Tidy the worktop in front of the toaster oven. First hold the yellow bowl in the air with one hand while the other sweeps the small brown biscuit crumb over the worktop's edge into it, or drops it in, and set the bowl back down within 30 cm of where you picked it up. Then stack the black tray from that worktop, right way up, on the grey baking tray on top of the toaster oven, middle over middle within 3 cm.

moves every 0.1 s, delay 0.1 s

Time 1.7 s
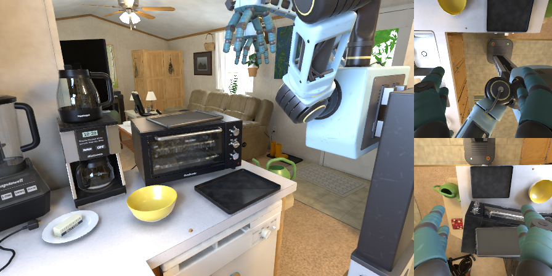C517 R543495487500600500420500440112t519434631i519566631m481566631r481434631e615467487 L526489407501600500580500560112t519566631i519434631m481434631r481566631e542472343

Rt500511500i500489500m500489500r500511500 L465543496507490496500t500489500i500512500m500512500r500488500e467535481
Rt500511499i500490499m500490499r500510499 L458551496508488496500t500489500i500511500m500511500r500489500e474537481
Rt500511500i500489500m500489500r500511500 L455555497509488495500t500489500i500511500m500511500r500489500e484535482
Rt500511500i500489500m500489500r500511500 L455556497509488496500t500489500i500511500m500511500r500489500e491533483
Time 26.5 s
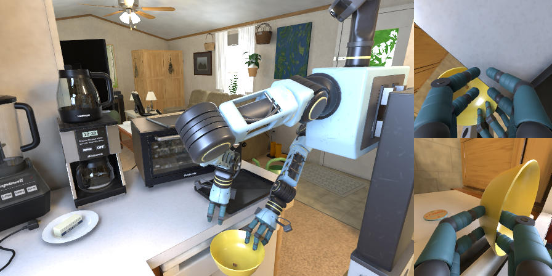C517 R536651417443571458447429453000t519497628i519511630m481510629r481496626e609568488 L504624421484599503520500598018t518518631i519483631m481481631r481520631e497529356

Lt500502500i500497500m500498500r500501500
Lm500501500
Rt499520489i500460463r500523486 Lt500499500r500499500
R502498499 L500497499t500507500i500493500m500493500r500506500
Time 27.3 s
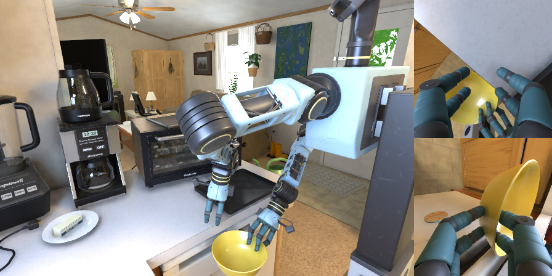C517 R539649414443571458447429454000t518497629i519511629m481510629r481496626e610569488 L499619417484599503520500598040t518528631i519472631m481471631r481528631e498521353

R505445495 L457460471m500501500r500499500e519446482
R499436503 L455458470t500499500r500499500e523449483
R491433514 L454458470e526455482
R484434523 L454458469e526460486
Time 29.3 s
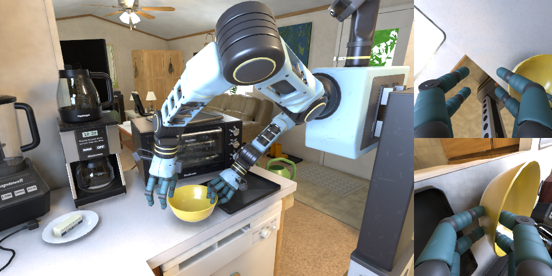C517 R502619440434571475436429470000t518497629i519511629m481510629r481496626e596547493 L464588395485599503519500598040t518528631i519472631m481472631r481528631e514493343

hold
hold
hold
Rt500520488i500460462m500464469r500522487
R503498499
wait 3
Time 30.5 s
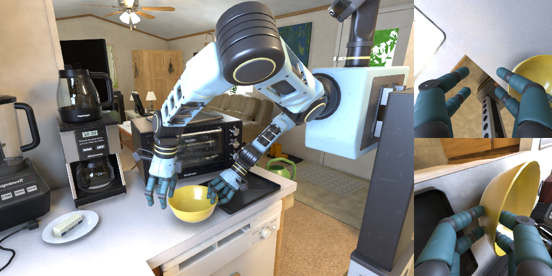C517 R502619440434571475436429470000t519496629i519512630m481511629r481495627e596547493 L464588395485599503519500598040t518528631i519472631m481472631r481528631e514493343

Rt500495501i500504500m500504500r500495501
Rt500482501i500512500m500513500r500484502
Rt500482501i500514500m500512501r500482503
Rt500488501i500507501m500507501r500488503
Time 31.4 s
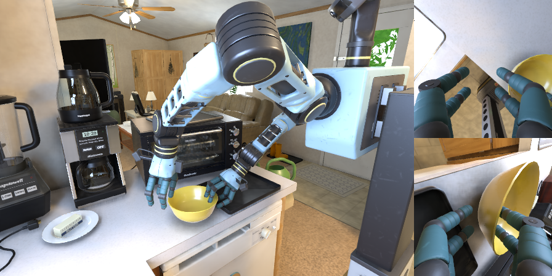C517 R502619440433570475437429470030t519477631i519524631m481523631r481477631e596547494 L464588395485599503519500598040t518528631i519472631m481472631r481528631e514493343

R511473504
R514466505 L502499500
R514466505
R513471504501499500500t500503500i500497500m500497500r500503501
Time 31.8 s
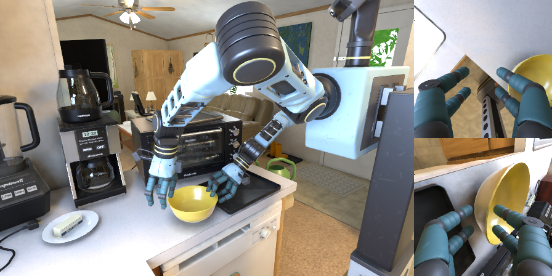C517 R505612441433570475437429470030t519477631i519523631m481523631r481477631e598545498 L464588395485599503519500598040t518528631i519472631m481472631r481528631e514493343

R514481504504496499500t500505499i500492498m500492498r500507499
R516490505507491497500t500502500i500497500m500497500r500502500
R519496507511486496500t500507498i500490497m500490497r500509497e496470507
R521499508514483495500t500499501i500501501m500502501r500499501e494463505
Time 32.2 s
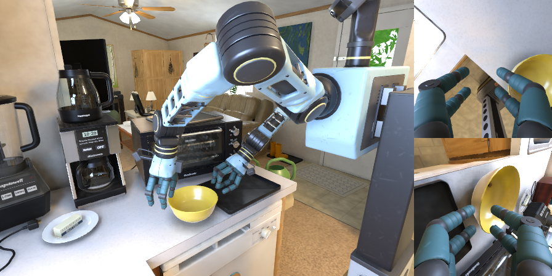C517 R510605443436572475437431463022t519481631i519519630m481518630r481481630e599537504 L464588395485599503519500598040t518528631i519472631m481472631r481528631e514493343

R523500509516482495500r500498501
R524501509517481495500
R525501509517481495500t500499500
R525501509517480495500
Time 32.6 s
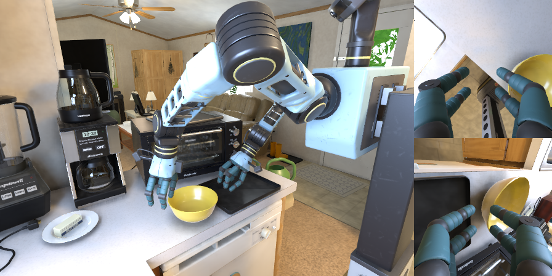C517 R516606445444579476444442441023t519480632i519519631m481519631r481481631e598526505 L464588395485599503519500598040t518528631i519472631m481472631r481528631e514493343

R525501509516480494500i500501500
R525501508516480494500e498478498
R525502508517481494500e500487500
R525502508517481495500e499487498
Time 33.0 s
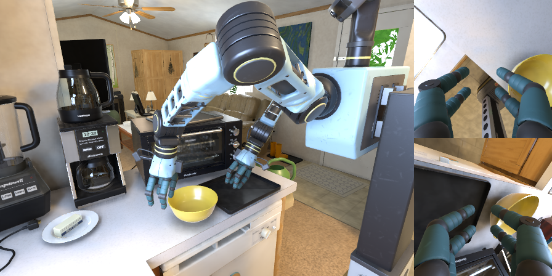C517 R524606448454586480456458421023t519480631i519520631m481520631r481480631e597518505 L464588395485599503519500598040t518528631i519472631m481472631r481528631e514493343

R525503508517481495500e498485496
R525503508517480495500e497486495
R525504508517480494500e499492498
R525504508517481494500e500498500
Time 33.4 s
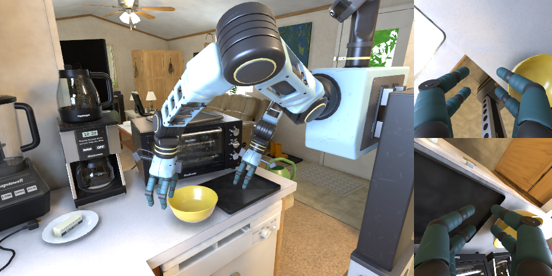C517 R532607451462592487473476407023t519480631i519520631m481520631r481480631e597514504 L464588395485599503519500598040t518528631i519472631m481472631r481528631e514493343

R525505508517481495500e498496497
R525505508516481495500e500498500
R525505508516481495500e500500500
R526506508517481495500e499502499
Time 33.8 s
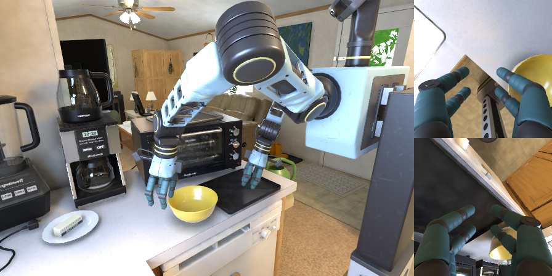C517 R538609453468595496490492401023t519480631i519520631m481520631r481480631e597514504 L464588395485599503519500598040t518528631i519472631m481472631r481528631e514493343

R526507508517481495500e498505498
R525507508517480495500e498506498
R525507508517480494500e499510500
R525508508517481494500e499510500
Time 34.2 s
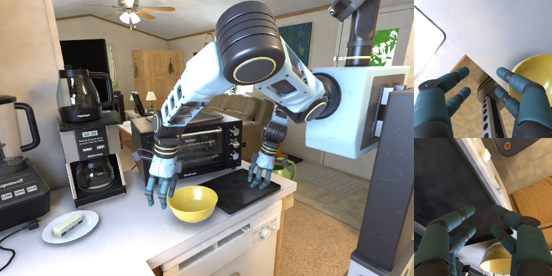C517 R547611457473596508514512402023t519480631i519520631m481520631r481480631e597515505 L464588395485599503519500598040t518528631i519472631m481472631r481528631e514493343

R525508508517481495500e500515501
R525508508517481495500e499513500
R526508508517481495500e500515500
R525507508517481495500e498513497
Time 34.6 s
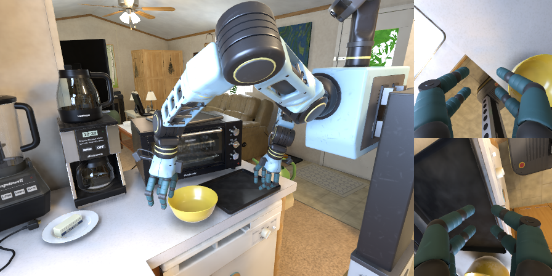C517 R555614459476595520535528411023t519480631i519520631m481520631r481480631e597519505 L464588395485599503519500598040t518528631i519472631m481472631r481528631e514493343

R523507507515482496500e499514498
R520506506513485496500e500514499
R514504504509490497500e500511499
hold
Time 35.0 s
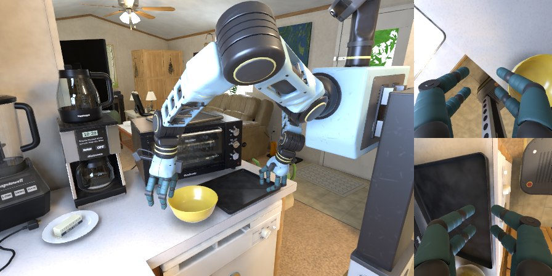C517 R561616462476592531552539424023t519480631i519520631m481520631r481480631e597523505 L464588395485599503519500598040t518528631i519472631m481472631r481528631e514493343

hold
hold
hold
hold
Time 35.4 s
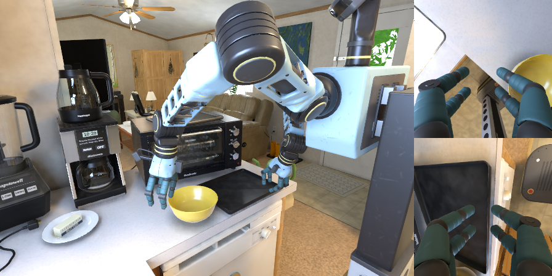C517 R562616462476591533555541427023t519480631i519520631m481520631r481480631e597524505 L464588395485599503519500598040t518528631i519472631m481472631r481528631e514493343

hold
R502500499
R501501499
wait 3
R501505501t500501500i500498500m500498500r500502500e502507502
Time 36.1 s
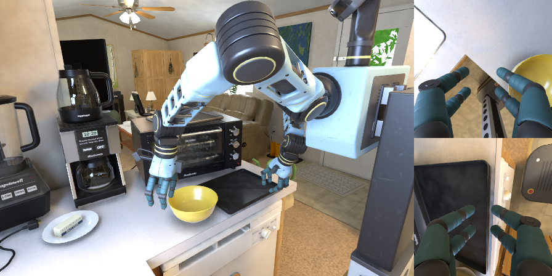C517 R562617462476591533555541427023t519480631i519520631m481520631r481480631e597524504 L464588395485599503519500598040t518528631i519472631m481472631r481528631e514493343

R501511501i500499500m500499500r500501500e503514502
R501516502e505522502
R501519501e504521501
R500519501e504521500
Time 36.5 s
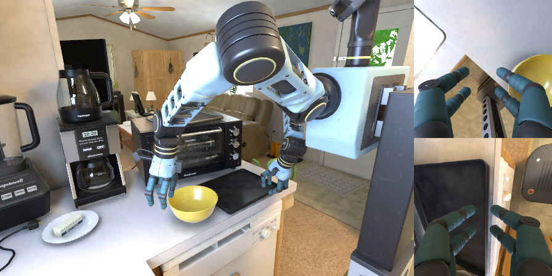C517 R562620463476591533555541427022t519481631i519519631m481519631r481481631e598528505 L464588395485599503519500598040t518528631i519472631m481472631r481528631e514493343

R500518501e504518500
R500512501e504515500
Re502507500
hold
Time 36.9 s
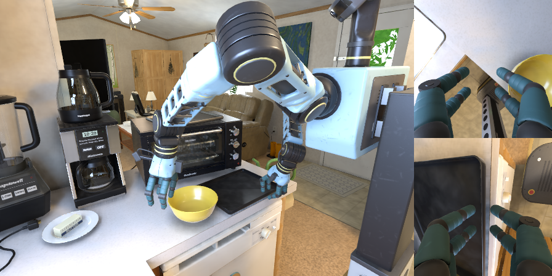C517 R562626463476591533555541427022t519481631i519519631m481519631r481481631e599534505 L464588395485599503519500598040t518528631i519472631m481472631r481528631e514493343

R502501500t500505500i500495500m500495500r500505500
hold
Rt500505500i500495500m500495500r500505500
Rt500505500i500495500m500495500r500505500
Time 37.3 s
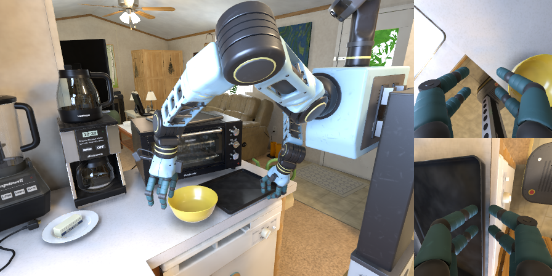C517 R562626463476591533555541427013t519486631i519515631m481515631r481485631e599534505 L464588395485599503519500598040t518528631i519472631m481472631r481528631e514493343

Rt500505500i500495500m500495500r500505500
Rt500505500i500495500m500495500r500505500
Rt500501500i500495500m500495500r500505500
Ri500495500m500495500r500505500
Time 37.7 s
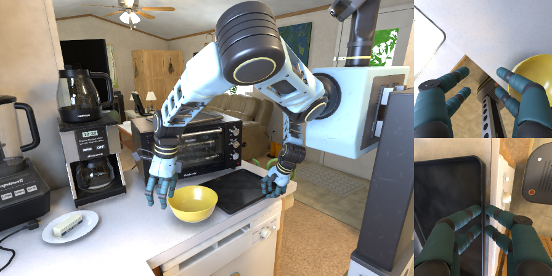C517 R562626463476591533555541427003t519490631i519509631m481509631r481491632e599534505 L464588395485599503519500598040t518528631i519472631m481472631r481528631e514493343

Rt500502499i500499499m500499499r500501499
Rt500514494i500483491m500483491r500518491
Rt500524486i500468478m500468478r500534477
Rt500529480i500460466m500460466r500541465
R501498500501500501500
R502496499503500503500i500462468m500462468e500503499
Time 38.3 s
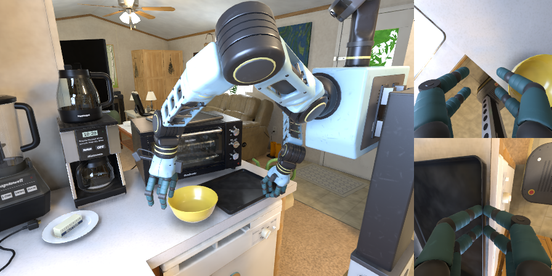C517 R562626463476592532555540427000t519493630i519506630m481506630r481493631e599534505 L464588395485599503519500598040t518528631i519472631m481472631r481528631e514493343

R502492499506500505500e500506498
R502488498508500506500e500509497
R502483498508500507500e499505497
R502480498
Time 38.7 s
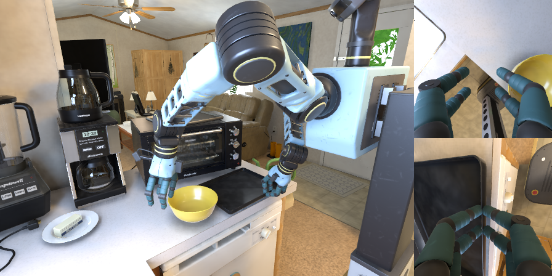C517 R562624463473589537553546429000t519493630i519506629m481506630r481493631e599536505 L464588395485599503519500598040t518528631i519472631m481472631r481528631e514493343

R503478497504500504500i500463470m500463469
R503483498
hold
hold
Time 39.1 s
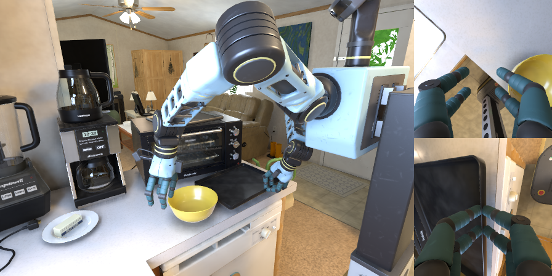C517 R562618462470586540552550431000t519492630i519506629m481506629r481493631e599535505 L464588395485599503519500598040t518528631i519472631m481472631r481528631e514493343

R501497500
hold
hold
R503489498497501499500
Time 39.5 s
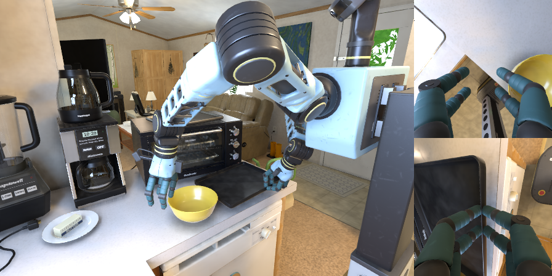C517 R562617462470586541552551431000t519492630i519506629m481506629r481493631e599535505 L464588395485599503519500598040t518528631i519472631m481472631r481528631e514493343

R505477496493502497500i500464471r500540464
R507463494487503493500
R508452493484504491500
R507441493485504492500
